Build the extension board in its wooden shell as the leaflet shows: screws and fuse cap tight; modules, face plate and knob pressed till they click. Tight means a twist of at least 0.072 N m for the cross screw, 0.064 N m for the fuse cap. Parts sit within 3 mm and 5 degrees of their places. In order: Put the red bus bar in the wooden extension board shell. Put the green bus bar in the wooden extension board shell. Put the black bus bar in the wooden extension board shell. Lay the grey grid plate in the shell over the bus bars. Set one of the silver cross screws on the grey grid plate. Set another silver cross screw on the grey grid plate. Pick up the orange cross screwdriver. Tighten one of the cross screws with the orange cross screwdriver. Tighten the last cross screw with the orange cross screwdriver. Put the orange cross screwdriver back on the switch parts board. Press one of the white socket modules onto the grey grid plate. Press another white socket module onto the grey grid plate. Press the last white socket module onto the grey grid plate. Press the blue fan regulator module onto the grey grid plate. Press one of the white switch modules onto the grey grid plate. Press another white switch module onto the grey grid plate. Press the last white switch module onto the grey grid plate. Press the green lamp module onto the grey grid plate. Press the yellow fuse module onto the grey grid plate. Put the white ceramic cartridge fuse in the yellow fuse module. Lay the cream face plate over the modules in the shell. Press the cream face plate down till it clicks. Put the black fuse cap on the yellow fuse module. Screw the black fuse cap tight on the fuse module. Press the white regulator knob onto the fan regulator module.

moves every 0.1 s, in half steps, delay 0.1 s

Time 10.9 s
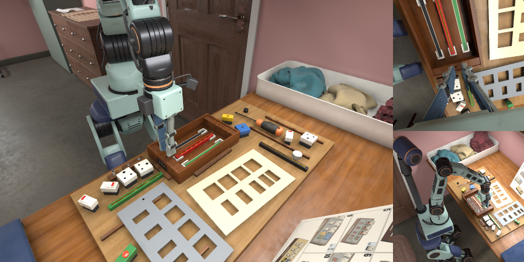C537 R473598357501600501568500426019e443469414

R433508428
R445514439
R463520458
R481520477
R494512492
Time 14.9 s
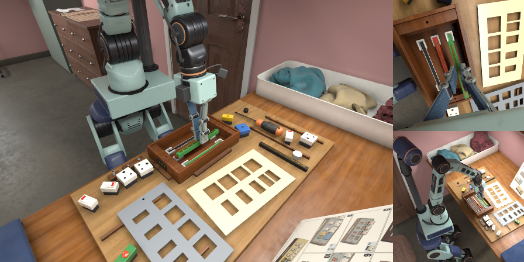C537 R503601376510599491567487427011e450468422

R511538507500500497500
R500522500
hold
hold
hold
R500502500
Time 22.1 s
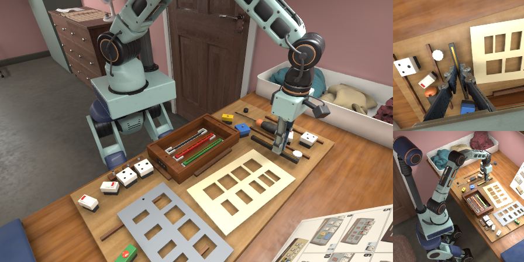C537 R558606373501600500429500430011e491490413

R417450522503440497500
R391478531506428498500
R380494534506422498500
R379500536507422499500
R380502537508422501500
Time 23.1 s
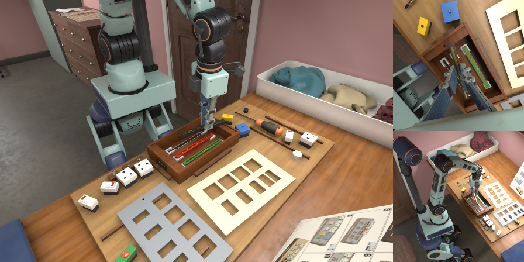C537 R502597389498599511548511413011e452468421

R464542509503472503500
R488538502
R500522500
hold
hold
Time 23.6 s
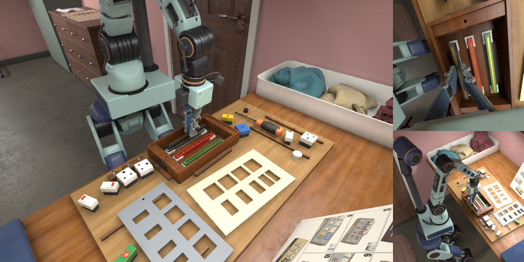C537 R492607392493599512567514427011e453469418

hold
R502500499
R502504499
R500508500
R500510500
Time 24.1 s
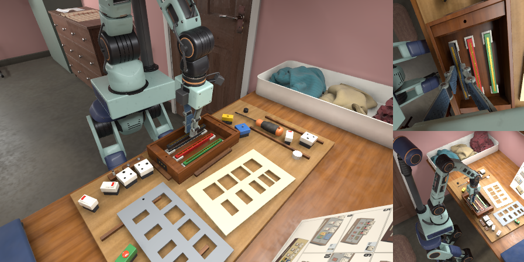C537 R493607392493599512567514427011e454469418

R500510500
R499508498
R497504497
R497504497500500500500
R499506498498500501500
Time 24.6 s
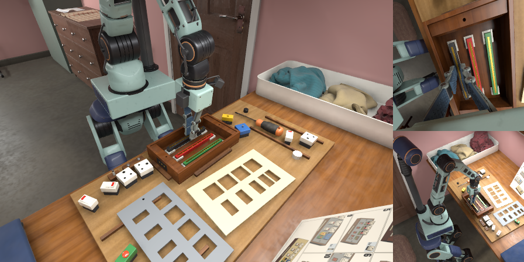C537 R492609391492599511567514427011e455470417

R502506499497500503500
hold
R500504497496500495500
R500504500490500488500
R498504501486500486500
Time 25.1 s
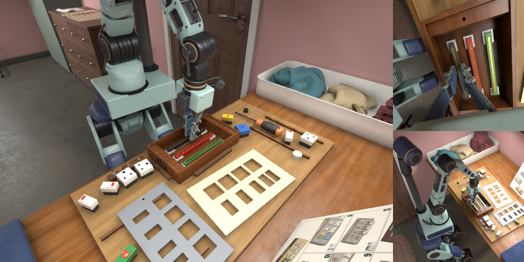C537 R492610391492599509567512427011e455470417

R498506501488500489500
R500506500493500495500
hold
hold
R500498500
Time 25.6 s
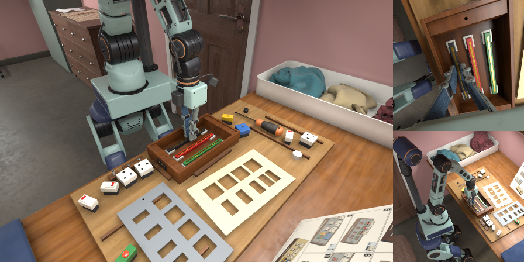C537 R492611392500600501568500426011e452468422

R502490499
R503484497
R506486495
R506498495499500498500
R502508499
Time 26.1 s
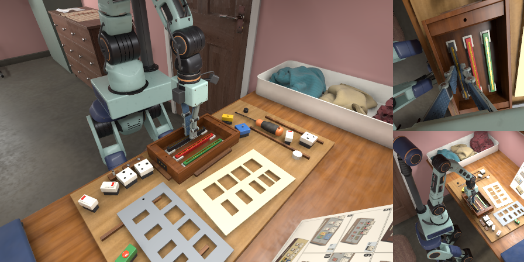C537 R493608391500600500568500426011e451467423

R500510500
R498510501
hold
hold
R498506501
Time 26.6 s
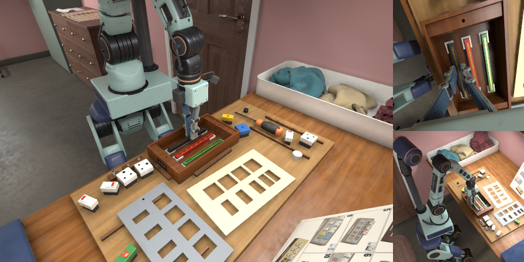C537 R493609391501600500568499426011e451468423

R498502501
R498496501507502505500
R500490503513500510500
R500488503516500510500
R500488503515500508500
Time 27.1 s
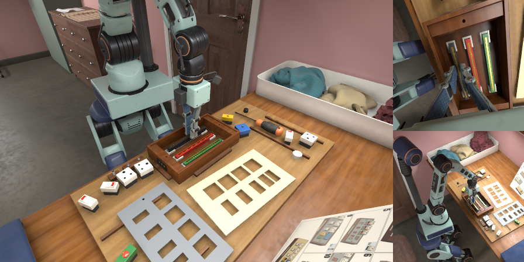C537 R493607391495600508567509427011e452468420

hold
R500498500
hold
hold
hold
R500504500501500502500
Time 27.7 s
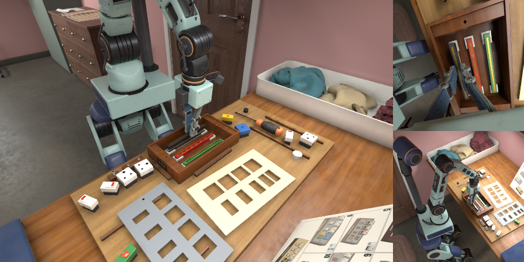C537 R493606392493599511567513427011e453469419

R500510500
R500512500
R500508500
R499506498
R497504497
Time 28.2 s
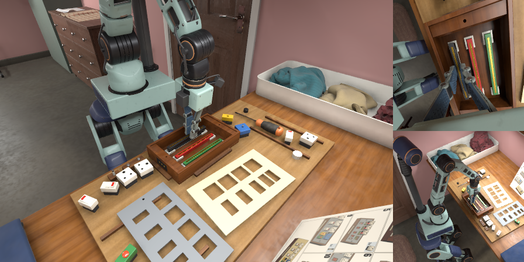C537 R493609392493599512567514427011e454470417

R497502497
R499504498497500503500
hold
R503504497
R502504499496500495500
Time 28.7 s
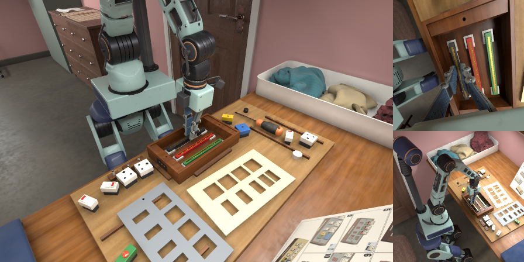C537 R492609391491599510567514427011e455470417

R498506501487500487500
R497504503483502486500
R500504503488500489500
R500504500493500495500
R500502500
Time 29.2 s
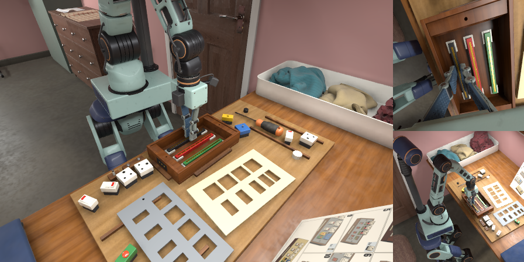C537 R492611392501600500567499426011e451468422

hold
hold
R500500500500500500500
hold
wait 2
R500500500500500500510
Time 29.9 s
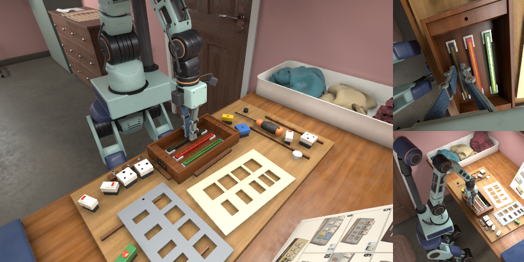C537 R492611392501600500568499426011e451468422

R500500500500500500505
hold
hold
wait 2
R500478500
R499454496
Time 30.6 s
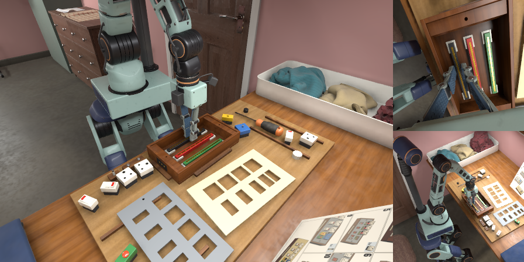C537 R492610392501600500568499426016e450467424

R497444468
R496448439501500502510
R496468407
R494488386
R492498377
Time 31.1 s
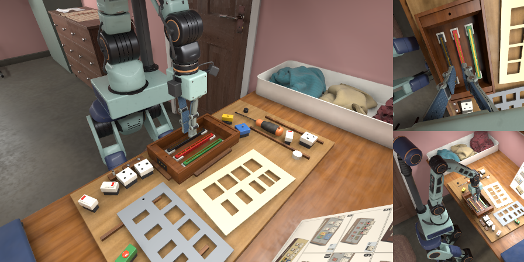C537 R491598376501600500568500426026e448467421

R490500376
R492500377
R493500376
R493500376497498500500
R493502379
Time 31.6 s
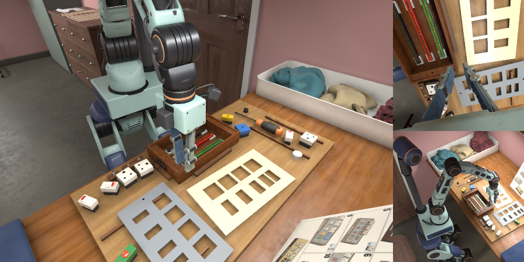C537 R489598341500600501568501426026e453476400

R493510391
R494520409
R497526443
R498526473
R501516489
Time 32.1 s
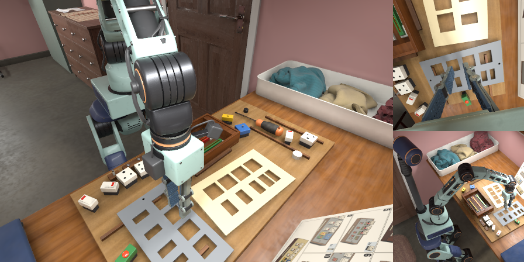C537 R487603318500600501568501427026e455487385

hold
hold
hold
R500512500
R500524500
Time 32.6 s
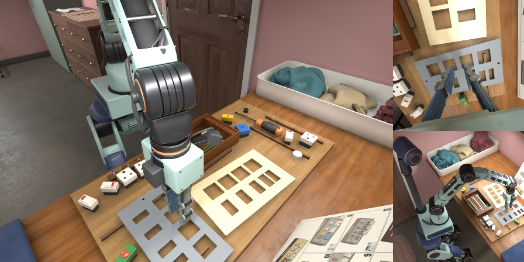C537 R487604317500600500568500427026e455487385

R500532500
R500536500
R502530499
R501520502
R501508502
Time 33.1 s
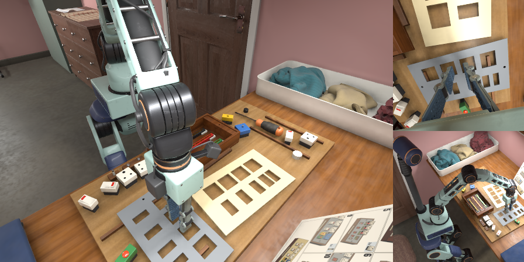C537 R487613317500600500568500427026e456490382

R500502500
hold
R500500500500500500474
hold
hold
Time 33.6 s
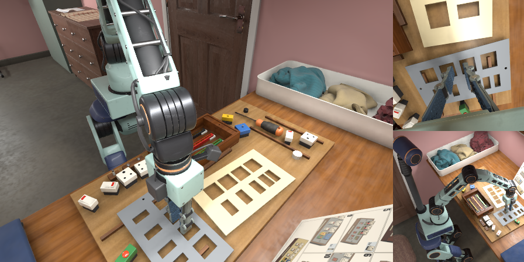C537 R487613317500600500568500427017e456491382

hold
hold
hold
hold
hold
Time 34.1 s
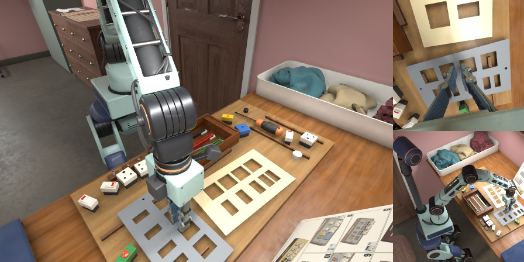C537 R487613317500600500568500427013e456491382

R500478500
R500452503500502500500
R503432516500514500500
R507432536501530502500
R515454565500550503500
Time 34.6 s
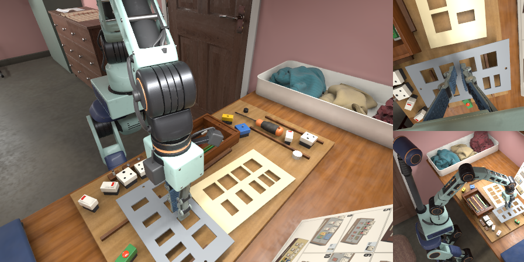C537 R488602319501600500562499422013e455486386

R520480590500566503500
R522496601503574503500
R522500601504576502500
R522500601504574502500
R522500601501574502500
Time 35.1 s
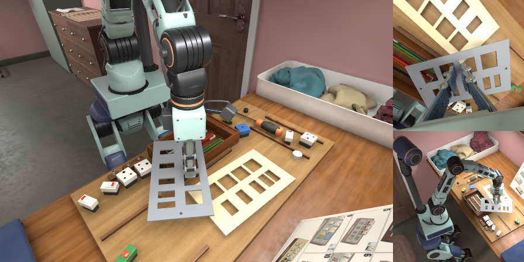C537 R494598348499600501495501400013e458474407

R522500601501574502500
R522502599504574502500
R520504590504568502500
R517508577503556500500
R512512555503542500500
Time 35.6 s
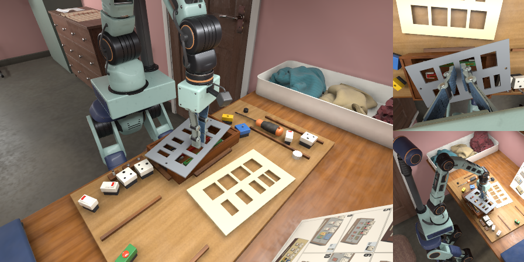C537 R499599371498600502439501421013e457470419

R507512530503526500500
R503508513503514500500
hold
R500500500
hold
